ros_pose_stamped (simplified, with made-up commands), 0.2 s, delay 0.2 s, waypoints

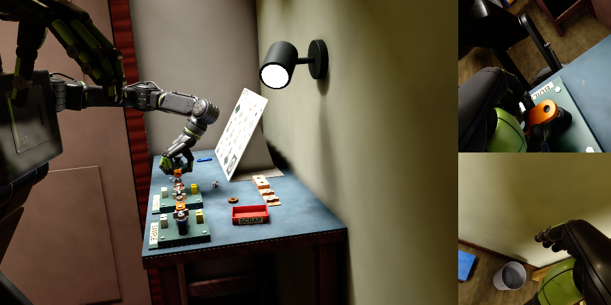R 441 -488 417, -1 0 -100, 100 0 -1, 96, tips 15 -12 123, 21 106 124, 4 106 125, -13 107 122, -28 104 102. L 392 250 70, 0 0 -100, 98 21 0, 10, tips 17 -29 106, 18 -64 108, 6 -44 69, -10 -41 61, -21 -40 55. Base. Camera 663 -946 459, -8 96 -26, 99 7 -8
right_pose: {position: {x: 0.4414, y: -0.4880, z: 0.4166}, orientation: {x: -0.707, y: -0.707, z: 0.003, w: 0.003}}
right_gripper: {position: 0.0960}
right_thumb: {thumb_x: 0.0149, thumb_y: -0.0120, thumb_z: 0.1231}
right_index: {index_x: 0.0211, index_y: 0.1056, index_z: 0.1242}
right_middle: {middle_x: 0.0039, middle_y: 0.1063, middle_z: 0.1253}
right_ring: {ring_x: -0.0125, ring_y: 0.1067, ring_z: 0.1216}
right_little: {little_x: -0.0281, little_y: 0.1044, little_z: 0.1022}
left_pose: {position: {x: 0.3917, y: 0.2498, z: 0.0702}, orientation: {x: 0.627, y: 0.779, z: 0.001, w: 0.001}}
left_gripper: {position: 0.0097}
left_thumb: {thumb_x: 0.0172, thumb_y: -0.0292, thumb_z: 0.1063}
left_index: {index_x: 0.0176, index_y: -0.0639, index_z: 0.1077}
left_middle: {middle_x: 0.0063, middle_y: -0.0438, middle_z: 0.0686}
left_ring: {ring_x: -0.0097, ring_y: -0.0410, ring_z: 0.0607}
left_little: {little_x: -0.0212, little_y: -0.0402, little_z: 0.0553}
base: {forward: 0.0000, left: 0.0000, turn_left: 0.000}

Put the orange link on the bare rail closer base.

right_pose: {position: {x: 0.4417, y: -0.4883, z: 0.4163}, orientation: {x: -0.707, y: -0.707, z: 0.001, w: 0.001}}
left_pose: {position: {x: 0.3906, y: 0.2490, z: 0.0653}, orientation: {x: 0.626, y: 0.780, z: 0.001, w: 0.003}}
left_gripper: {position: 0.0067}
left_thumb: {thumb_x: 0.0172, thumb_y: -0.0308, thumb_z: 0.1054}
left_index: {index_x: 0.0176, index_y: -0.0610, index_z: 0.1066}
left_middle: {middle_x: 0.0062, middle_y: -0.0438, middle_z: 0.0690}
left_ring: {ring_x: -0.0098, ring_y: -0.0411, ring_z: 0.0612}
left_little: {little_x: -0.0204, little_y: -0.0400, little_z: 0.0557}
base: {forward: -0.0003, left: -0.0002, turn_left: 0.000}
